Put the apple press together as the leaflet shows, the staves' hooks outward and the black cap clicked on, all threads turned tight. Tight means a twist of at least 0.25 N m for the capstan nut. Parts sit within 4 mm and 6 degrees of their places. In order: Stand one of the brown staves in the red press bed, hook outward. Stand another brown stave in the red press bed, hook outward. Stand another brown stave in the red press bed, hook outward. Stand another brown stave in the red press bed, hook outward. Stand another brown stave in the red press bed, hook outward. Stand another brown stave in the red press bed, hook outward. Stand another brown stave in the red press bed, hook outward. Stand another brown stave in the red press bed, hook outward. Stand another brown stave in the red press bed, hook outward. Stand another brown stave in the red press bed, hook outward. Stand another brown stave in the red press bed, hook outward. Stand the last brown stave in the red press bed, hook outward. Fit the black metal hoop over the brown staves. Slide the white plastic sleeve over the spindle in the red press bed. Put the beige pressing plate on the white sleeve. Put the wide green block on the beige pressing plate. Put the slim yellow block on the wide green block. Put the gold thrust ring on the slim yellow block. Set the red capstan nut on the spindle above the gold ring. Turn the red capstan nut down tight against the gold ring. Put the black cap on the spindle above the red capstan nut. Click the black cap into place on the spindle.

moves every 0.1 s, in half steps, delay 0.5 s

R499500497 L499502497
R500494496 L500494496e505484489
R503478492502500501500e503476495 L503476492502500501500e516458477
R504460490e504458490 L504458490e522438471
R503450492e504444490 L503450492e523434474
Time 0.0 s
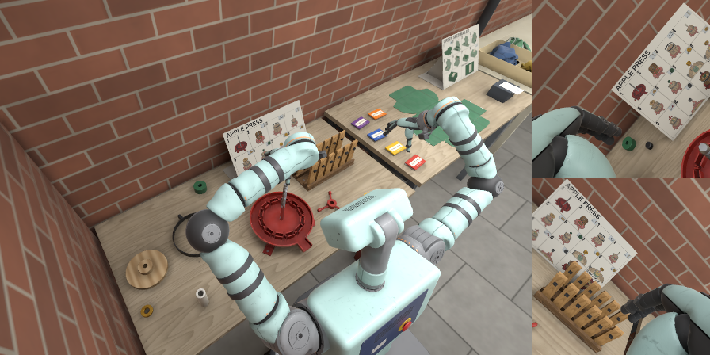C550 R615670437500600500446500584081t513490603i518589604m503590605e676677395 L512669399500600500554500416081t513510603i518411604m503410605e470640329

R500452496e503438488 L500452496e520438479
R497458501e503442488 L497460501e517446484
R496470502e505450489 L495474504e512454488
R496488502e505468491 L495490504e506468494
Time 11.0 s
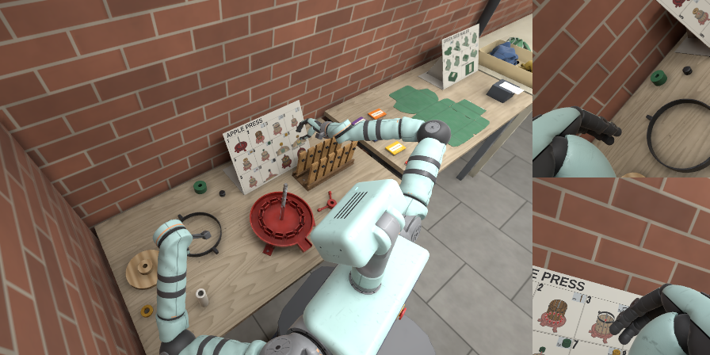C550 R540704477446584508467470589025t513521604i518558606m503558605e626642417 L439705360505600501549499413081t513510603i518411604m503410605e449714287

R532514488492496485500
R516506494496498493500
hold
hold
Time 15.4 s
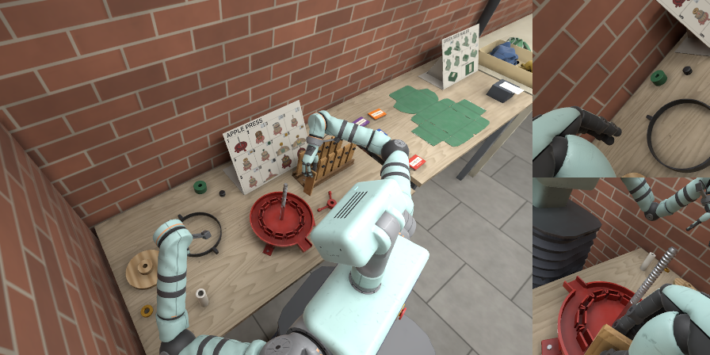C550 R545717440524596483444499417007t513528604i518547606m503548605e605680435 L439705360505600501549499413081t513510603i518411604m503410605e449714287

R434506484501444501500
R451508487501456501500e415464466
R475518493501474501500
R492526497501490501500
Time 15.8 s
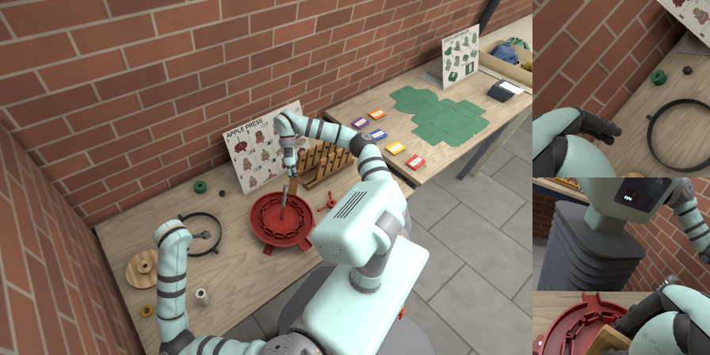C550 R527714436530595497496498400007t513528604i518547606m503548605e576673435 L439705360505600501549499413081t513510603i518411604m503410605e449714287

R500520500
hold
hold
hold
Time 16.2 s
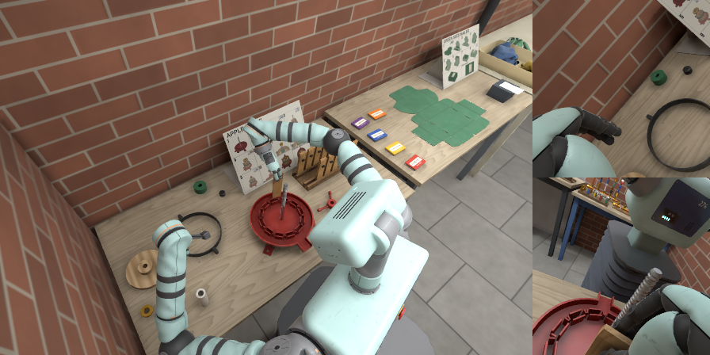C550 R514715434529595509534499406007t513528604i518547606m503548605e558666429 L439705359505600501549499413081t513510603i518411604m503410605e449714287

hold
hold
R504502499
hold
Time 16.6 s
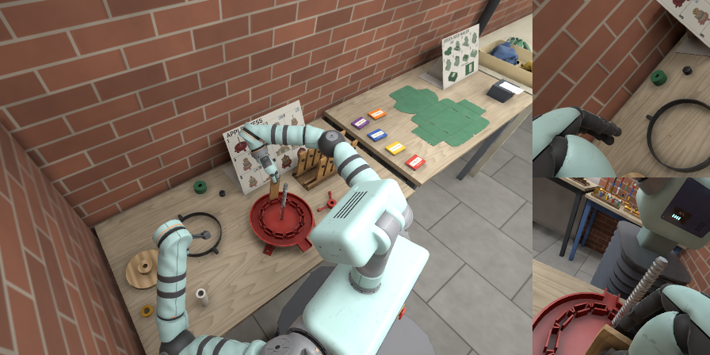C550 R513719434528595510536499407007t513528604i518547606m503548605e557668429 L439705359505600501549499413081t513510603i518411604m503410605e449714287

hold
hold
R503502497
R503504497500502497500
R503506497
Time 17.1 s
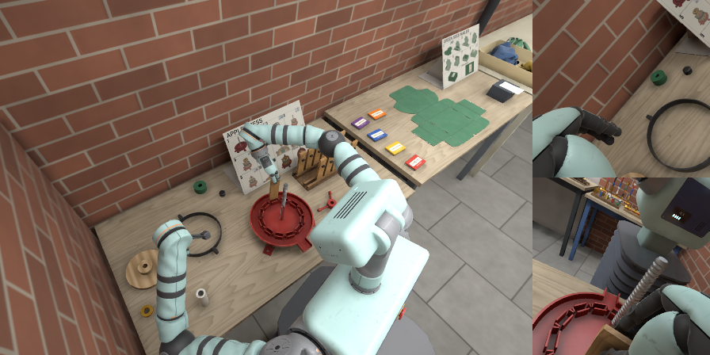C550 R513719434528596510536499407007t513528604i518547606m503548605e558668429 L439705359505600501549499413081t513510603i518411604m503410605e449714287

R502510496499502499500
R502512496
R503512497
R503510497
R501510499
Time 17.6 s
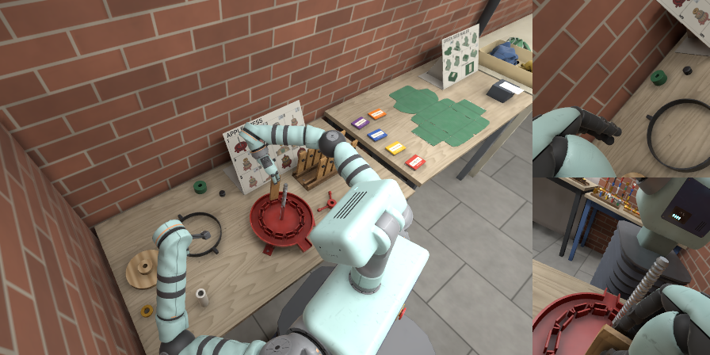C550 R514719434529595510535499406007t513528604i518547606m503548605e558668429 L439705359505600501549499413081t513510603i518411604m503410605e449714287

R501512499
R501512499
R501510499
R503510497
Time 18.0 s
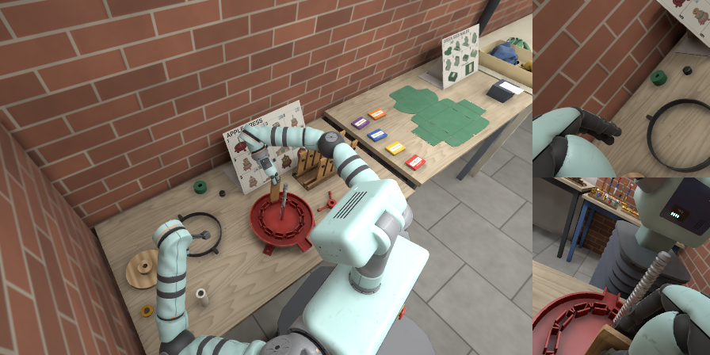C550 R514721433530595509534498406007t513528604i518547606m503548605e558670429 L439705359505600501549499413081t513510603i518411604m503410605e449714287

R503512497
R501512499
R501508499
hold
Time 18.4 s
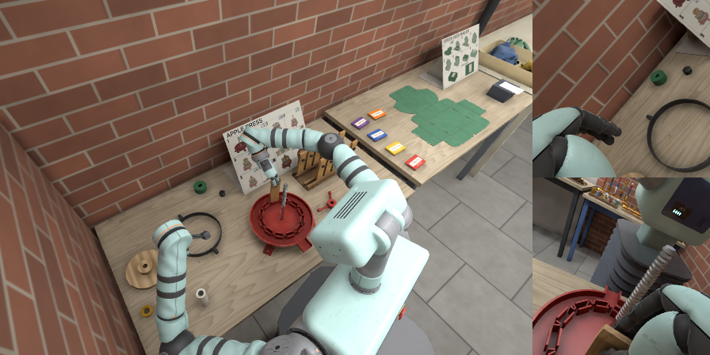C550 R514724433530595509534498406007t513528604i518547606m503548605e557671429 L439705359505600501549499413081t513510603i518411604m503410605e449714287

hold
Rt501509497i500493497m500498499
Rt500503499i500498499m500499499
R501502499t500499500i500501500m500501500
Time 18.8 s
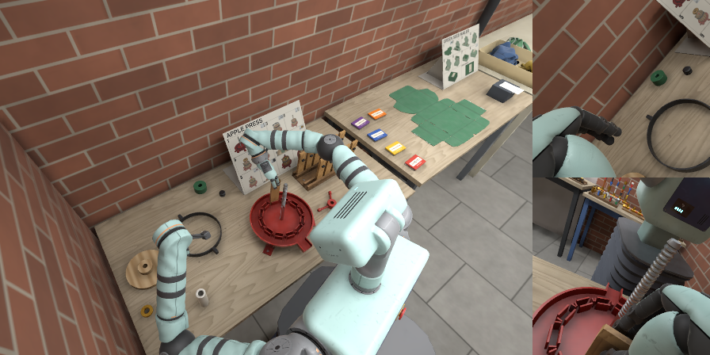C550 R514726433530595509534498406007t513528604i518547606m503548605e557673429 L439705359505600501549499413081t513510603i518411604m503410605e449714287

Rt500499500i500501500m500501500
Rt500498500i500502500m500502500
Rt500498500i500502500m500503500
Rt500495500i499507500m500506500
Rt500494500i500510500m500508500
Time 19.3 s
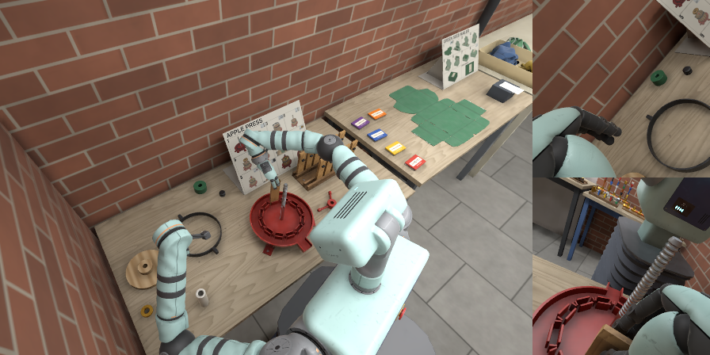C550 R514726433530595509534498406009t513527605i518547606m503548605e557673429 L439705359505600501549499413081t513510603i518411604m503410605e449714287

Rt500496500i500508500
hold
hold
hold
hold
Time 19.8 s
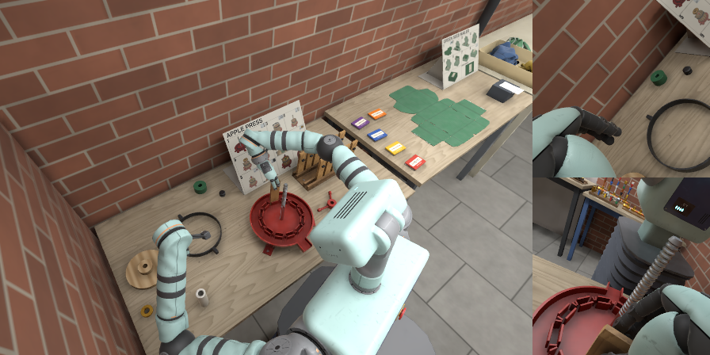C550 R514726433530595509534498406017t512523605i518552606m503553605e557673429 L439705359505600501549499413081t513510603i518411604m503410605e449714287

hold
R501496499
R501474499
R504452499500498500500
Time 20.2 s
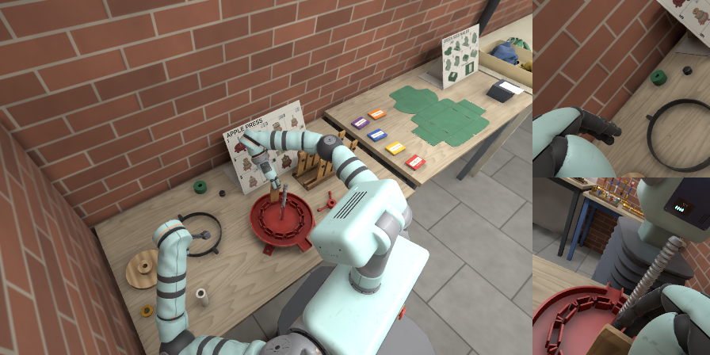C550 R514726433530595509534498406026t512520605i518558606m503558605e557673429 L439705359505600501549499413081t513510603i518411604m503410605e449714287

R508456503500486500500
R512472511500470503500
R519488521498450504500
R525500528497436505500
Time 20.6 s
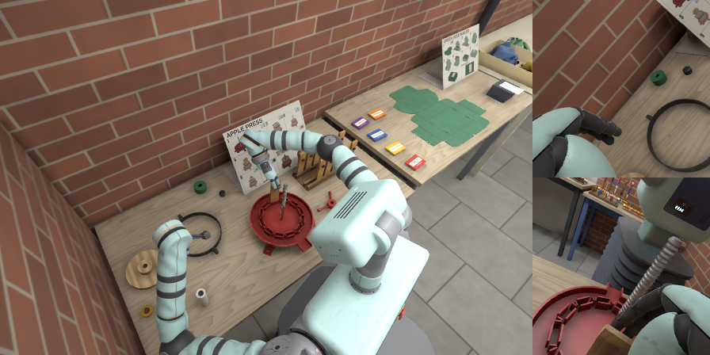C550 R514725434530595509534498406026t512520605i518559606m503558605e557671429 L439705359505600501549499413081t513510603i518411604m503410605e449714287

R528506531496430504500
R527508533496428504500
R527508533496428504500
R529508533494428503500
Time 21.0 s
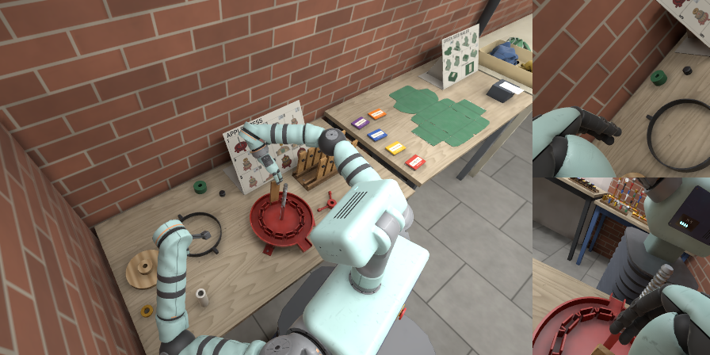C550 R515717436526596513549498413026t512520605i518559606m503558605e557662428 L439705359505600501549499413081t513510603i518411604m503410605e449714287

R528508534494430503500
R528508534494430503500
R526506535494430500500
R528506537494430500500
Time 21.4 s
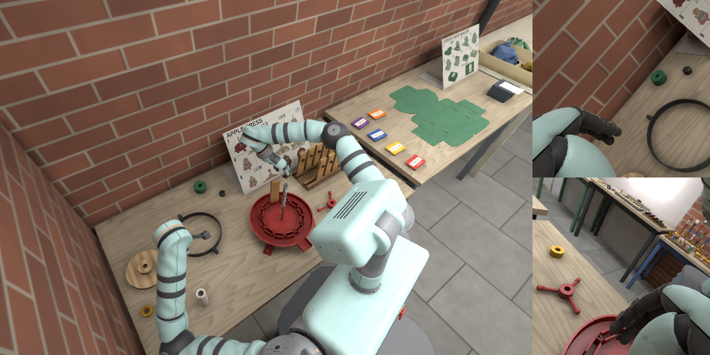C550 R520718443513597520587498450026t512520605i518559606m503558605e560655428 L439705359505600501549499413081t513510603i518411604m503410605e449714287

R528506537494428500500
R528506537496428498500
R528506540495430497500
R528506540495430497500
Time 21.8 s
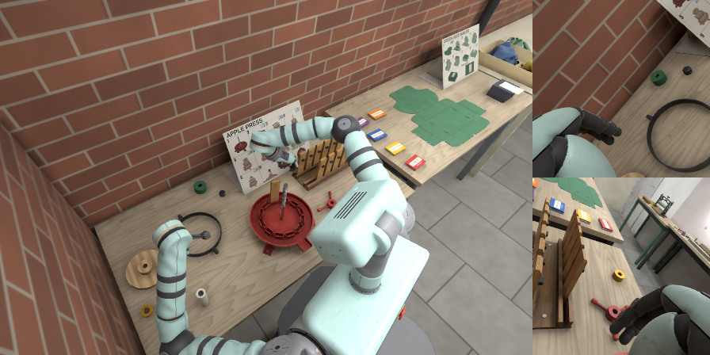C550 R526719451501598519600499503026t512520605i518559606m503558605e569651430 L439705359505600501549499413081t513510603i518411604m503410605e449714287

R529506541496430496500
R527506543496430496500
R526506541496430496500
R526506541499430496500
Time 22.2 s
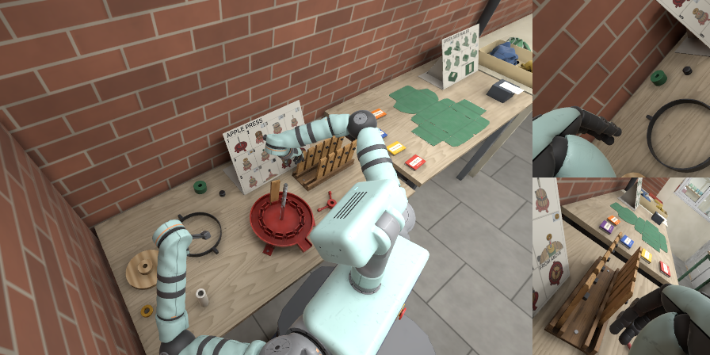C550 R531721460493599513584499555026t512520605i518559606m503558605e583648431 L439705359505600501549499413081t513510603i518411604m503410605e449714287

R525506540499430496500
R525506537500430494500
R522506534500430494500
R518506532500430494500
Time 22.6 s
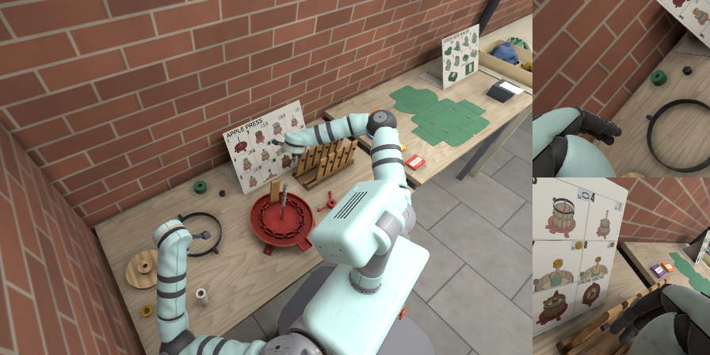C550 R537722469492600504543500590026t512520605i518559606m503558605e599649431 L439705359505600501549499413081t513510603i518411604m503410605e449714287

R517506528502432496500
R513506523503440497500
R509510516503460497500
R507514507501478499500
